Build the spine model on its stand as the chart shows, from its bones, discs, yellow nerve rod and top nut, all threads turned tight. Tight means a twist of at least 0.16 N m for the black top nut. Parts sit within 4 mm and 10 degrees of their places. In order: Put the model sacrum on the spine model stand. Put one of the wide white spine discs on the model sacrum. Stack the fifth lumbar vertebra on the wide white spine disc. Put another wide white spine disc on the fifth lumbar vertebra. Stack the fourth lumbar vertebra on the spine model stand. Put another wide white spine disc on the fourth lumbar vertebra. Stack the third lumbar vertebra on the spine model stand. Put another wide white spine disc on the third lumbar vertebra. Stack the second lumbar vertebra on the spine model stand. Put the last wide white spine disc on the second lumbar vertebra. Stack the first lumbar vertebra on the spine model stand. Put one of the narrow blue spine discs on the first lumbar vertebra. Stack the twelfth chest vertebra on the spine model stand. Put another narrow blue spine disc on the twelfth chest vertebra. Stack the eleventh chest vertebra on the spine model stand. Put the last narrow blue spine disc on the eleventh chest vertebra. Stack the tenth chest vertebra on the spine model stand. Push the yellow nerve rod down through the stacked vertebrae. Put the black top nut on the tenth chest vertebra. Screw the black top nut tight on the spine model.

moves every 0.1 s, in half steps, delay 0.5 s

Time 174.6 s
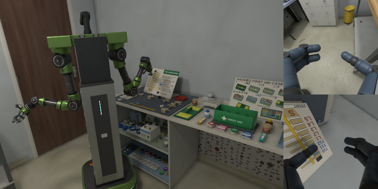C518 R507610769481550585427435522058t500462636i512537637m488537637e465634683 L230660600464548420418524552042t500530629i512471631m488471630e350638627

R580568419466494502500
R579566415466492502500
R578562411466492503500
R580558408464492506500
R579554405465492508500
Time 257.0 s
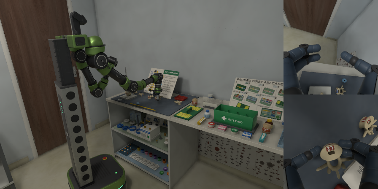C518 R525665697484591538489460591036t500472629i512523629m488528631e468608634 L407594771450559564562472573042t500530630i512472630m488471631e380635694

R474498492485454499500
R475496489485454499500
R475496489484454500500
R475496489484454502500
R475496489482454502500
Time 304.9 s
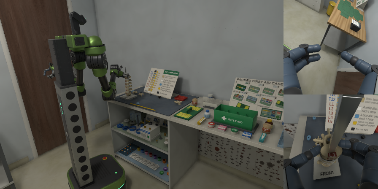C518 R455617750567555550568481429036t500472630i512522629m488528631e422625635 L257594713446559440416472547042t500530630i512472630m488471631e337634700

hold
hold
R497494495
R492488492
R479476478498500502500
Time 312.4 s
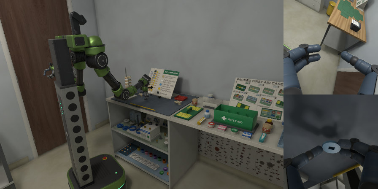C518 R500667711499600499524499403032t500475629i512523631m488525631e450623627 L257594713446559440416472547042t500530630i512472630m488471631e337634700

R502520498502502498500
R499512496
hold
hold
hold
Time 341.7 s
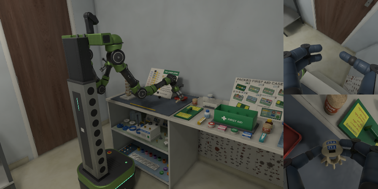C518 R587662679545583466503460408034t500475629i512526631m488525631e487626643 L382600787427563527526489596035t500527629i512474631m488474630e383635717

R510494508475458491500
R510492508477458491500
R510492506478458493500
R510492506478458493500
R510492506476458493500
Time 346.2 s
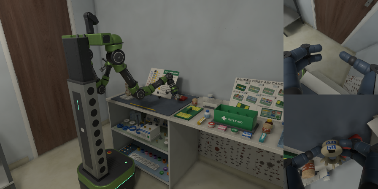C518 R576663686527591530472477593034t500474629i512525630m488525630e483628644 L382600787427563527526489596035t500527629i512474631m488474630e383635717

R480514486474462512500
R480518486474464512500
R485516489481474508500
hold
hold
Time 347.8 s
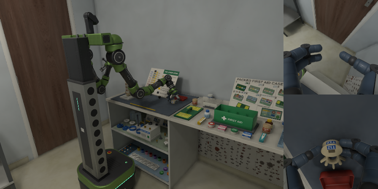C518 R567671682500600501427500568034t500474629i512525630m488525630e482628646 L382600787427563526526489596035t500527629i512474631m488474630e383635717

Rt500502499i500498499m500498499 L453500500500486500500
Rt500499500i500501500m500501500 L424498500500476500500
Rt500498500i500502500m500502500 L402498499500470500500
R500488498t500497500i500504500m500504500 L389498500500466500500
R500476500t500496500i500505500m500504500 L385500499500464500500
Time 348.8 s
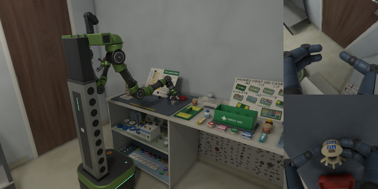C518 R566673681500600500426500568038t500472630i512527631m488527630e482628646 L367600787424564514510490599035t500527629i512474631m488474630e379635719

R498486511534536505500
R498490511532538505500
R498492511532538505500
R500492510532538507500
R500490508530538508500
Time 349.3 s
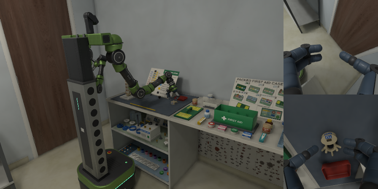C518 R566663683500600508432494573051t500465632i512534633m488534633e484627646 L347600786423564497488490599035t500527629i512474631m488474630e373635723

R501490506530538508500
R503490505530538508500
R505490505529538510500
R505488503529538510500
R504488501529540510500
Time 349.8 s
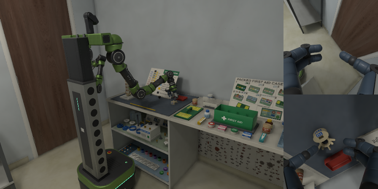C518 R566660686502595531454473585052t500465632i512534633m488534633e484628643 L342599786423563493483490598035t500527629i512474631m488474630e372635723

R506488499529540510500
R506488499529540510500
R508486498529538512500
R507488496527538512500
R505488495528538514500
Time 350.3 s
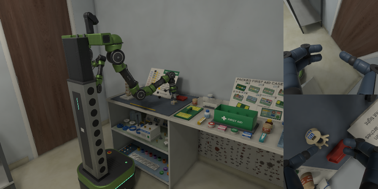C518 R567658688509586551483451585052t500465632i512534633m488534633e485628640 L342599786423563493483490598035t500527629i512474631m488474630e372635723

R503490493528538514500
R503490493528538516500
R501492494526538517500
R500494492527538519500
R496496493525538521500
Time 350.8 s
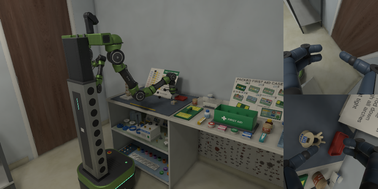C518 R569655689519575564511434574052t500465632i512534633m488534633e484629637 L342599786423563493483490598035t500527629i512474631m488474630e372635723

R494498491525536521500
R492498492524536523500
R490500490524536523500
R487500489524536525500
R487500489524534525500
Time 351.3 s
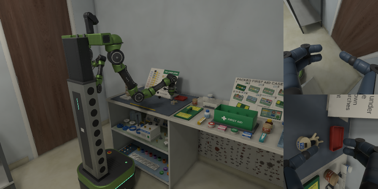C518 R570653688530564570537424554052t500465632i512534633m488534633e481631633 L342599786423563493483490598035t500527629i512474631m488474630e372635723

R487498487522534526500
R486498485523534528500
R486496485523536528500
R486498485523536528500
R486496483520536526500
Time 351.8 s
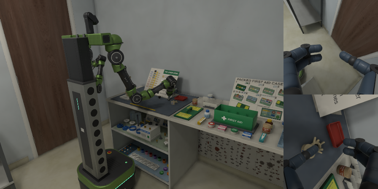C518 R569653686540558571561425527052t500465632i512534633m488534633e477633630 L342599786423563493483490598035t500527629i512474631m488474630e372635723

R488494482520536526500
R485494481521534528500
R485494481521534528500
R485494481521534528500
R484496483521534528500
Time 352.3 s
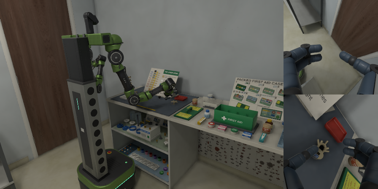C518 R566653683547555569578437497052t500465632i512534633m488534633e472635627 L342599786423563493483490598035t500527629i512474631m488474630e372635723

R486500485521534530500
R487506489521532530500
R493520497518526527500
R499532504515520521500
R503528503509514512500
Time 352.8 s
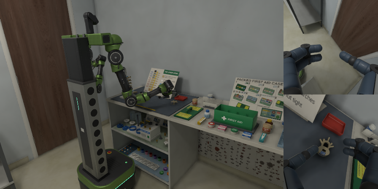C518 R564652680553555565584456469052t500465632i512534633m488534633e467636625 L342599786423563493483490598035t500527629i512474631m488474630e372635723

R502516502
R500506500502502502500
hold
hold
hold
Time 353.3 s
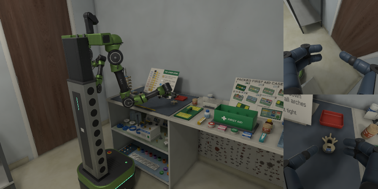C518 R562655678555557561581479446052t500465632i512534633m488534633e462637624 L342599786423563493483490598035t500527629i512474631m488474630e372635723

R503516505
R509534514500498500500
R515548519
R519552522
R516548519
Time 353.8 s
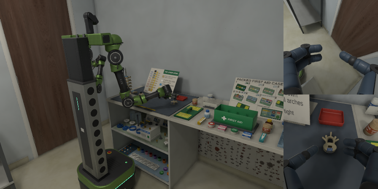C518 R562657678555557560580482443052t500465632i512534633m488534633e461637624 L342599786423563493483490598035t500527629i512474631m488474630e372635723

R514540515
R508528510
R506518507
R503510503
hold
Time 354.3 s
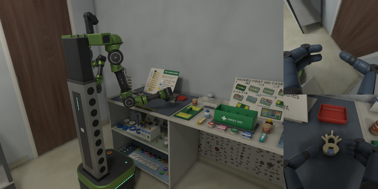C518 R565664681555557561581482444052t500465632i512534633m488534633e464637625 L342599786423563493483490598035t500527629i512474631m488474630e372635723

hold
hold
Rt500504497i500496497m500496497
Rt500512497i500488497m500488497
hold
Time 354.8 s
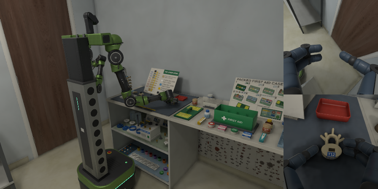C518 R567670684555557561581482444052t500465632i512534633m488534633e466637625 L342599786423563493483490598035t500527629i512474631m488474630e372635723

Rt500503499i500498499m500498499
Rt500503498i500500499m500498498
Rt500505497i500499499m500496498
Rm500495498
Rt500505498i500497499m500494498
hold
Ri500498500
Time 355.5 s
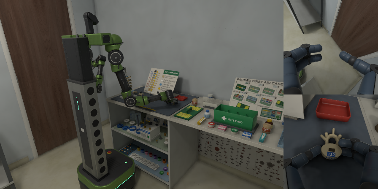C518 R567671684555557561581482444036t500473630i512524630m488527631e466636625 L342599786423563493483490598035t500527629i512474631m488474630e372635723

Rm500493498
Rt500505499
hold
R498494498
R500486500
R497466503
R495440507
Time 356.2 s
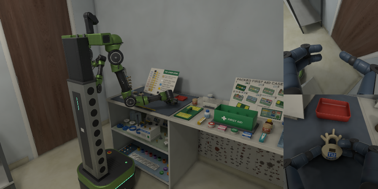C518 R567671684555557561581482444034t500474628i512522629m488528630e466636625 L342599786423563493483490598035t500527629i512474631m488474630e372635723

R482418518498500500500
R461404537496498501500
R443402556496498501500
R427404567496498501500 L498500498
R417410570496500499500
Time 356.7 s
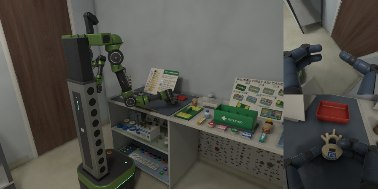C518 R567667684555557561581482444033t500474629i512522629m488528630e466636625 L342599786423563493483490598035t500527629i512474631m488474630e372635723

R411414569496500501500
R408416568
R408416566498500500500
R406418566
R407418568500500500500
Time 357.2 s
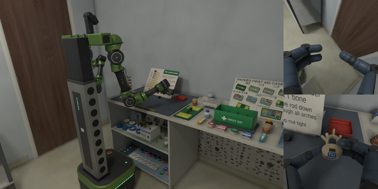C518 R558648694554560559581481445033t500474629i512522629m488528630e463637627 L342599786423563493483490598035t500527629i512474631m488474630e372635723

R409418569
R411418571
R412418573502502500500
R415418576
R414416574502504500500
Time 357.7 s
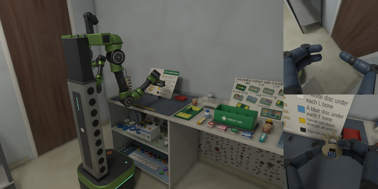C518 R539631709555561557581479445033t500474629i512522629m488528630e459638629 L342599786423563493483490598035t500527629i512474631m488474630e372635723

R414414574502506500500
R411412569500508498500
R408412564500508498500
R402414559500508498500
R397420554502506500500
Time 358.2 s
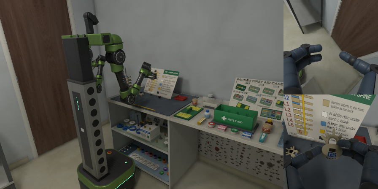C518 R523616723556561557580479444033t500474629i512522629m488528630e460636636 L342599786423563493483490598035t500527629i512474631m488474630e372635723

R390426547
R384434540504498499500
R379442535504496499500
R374448530504492501500
R370456525506490501500
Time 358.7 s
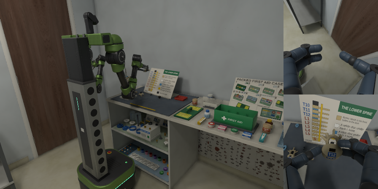C518 R502597739560560553576478439033t500474629i512522629m488528630e462632654 L342599786423563493483490598035t500527629i512474631m488474630e372635723

R367464517507488503500
R377480511507488503500
R397496505505490503500
R426510500502492502500
R456516497
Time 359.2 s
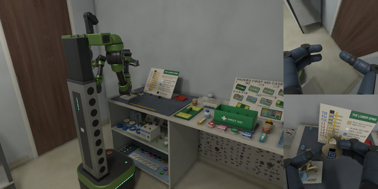C518 R477584748559559555577479440033t500474629i512522629m488528630e454626669 L342600786423563493483490598035t500527629i512474631m488474630e372635723

R481514498
R493510497
hold
hold
hold
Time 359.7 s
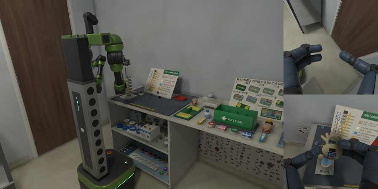C518 R455582751554558561581482445033t500474629i512522629m488528630e442625672 L342600786423563493483490598035t500527629i512474631m488474630e372635723

hold
hold
R501498496
R503498493
hold
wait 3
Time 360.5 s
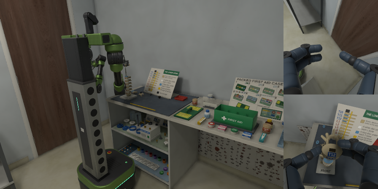C518 R454584751554558561582482445033t500474629i512522629m488528630e441626669 L342600786423563493483490598035t500527629i512474631m488474630e372635723

R500500498502500500500
R500504498503498497500
R500506498503496495500
R500506498
R500508498502498498500
R500510498
R500512498
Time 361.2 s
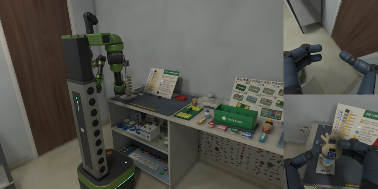C518 R454584751554557562582482445033t500474629i512522629m488528630e441626669 L342600786423563493483490598035t500527629i512474631m488474630e372635723

R499512496
R501512496
R501514496
R501514496
R499512496
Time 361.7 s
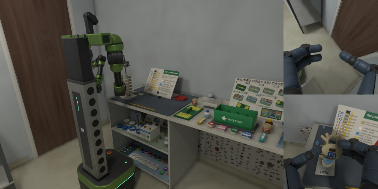C518 R454585751554556563582481446033t500474629i512522629m488528630e441628666 L342600786423563493483490598035t500527629i512474631m488474630e372635723

R499510496
R500510498
R500508498
hold
R501502496
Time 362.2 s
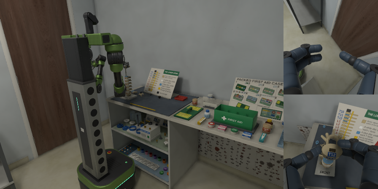C518 R454588751554555563582481446033t500474629i512522629m488528630e442629663 L342600786423563493483490598035t500527629i512474631m488474630e372635723

hold
hold
hold
R499512496
R499526496
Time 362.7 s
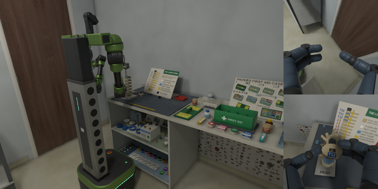C518 R454591751554555563582481446033t500474629i512522629m488528630e442630662 L342600786423563493483490598035t500527629i512474631m488474630e372635723

R499548496
R501562496
R501568496
R501564496
R501552496
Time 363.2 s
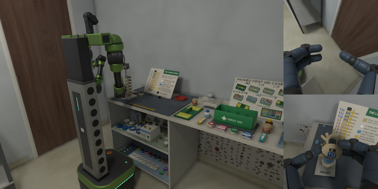C518 R454592751554555563582481446033t500474629i512522629m488528630e442630661 L342600786423563493483490598035t500527629i512474631m488474630e372635723

R499538496
R499526496
R500514498
hold
R501502496
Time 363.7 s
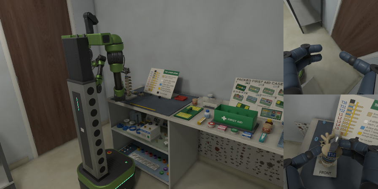C518 R454604751554555563582481446034t500474629i512522629m488528630e443634650 L342600786423563493483490598035t500527629i512474631m488474630e372635723

hold
hold
Rt500504499m500494499 L516506500498510498500
Rt500501500m500498500 L536516504491520496500
Rt500499500i500501500m500501500 L555524508486530493500
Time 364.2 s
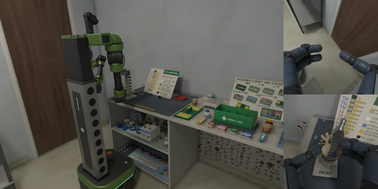C518 R454609751554555563582481446034t500474629i512522629m488528630e443636645 L342600786423563493483490598035t500527629i512474631m488474630e372635723

R499498496t500498500i500502500m500502500 L568530511482536492500
R494492493t500497499i500504500m500504499 L575534514479542490500
R488484484t500496499i500505500m500504501 L577534516479544490500
R482464465500504498500t500495500i500508501m500505503 L577534516479544490500
R479450443498508498500t500496501m500501501 L579534515477542491500
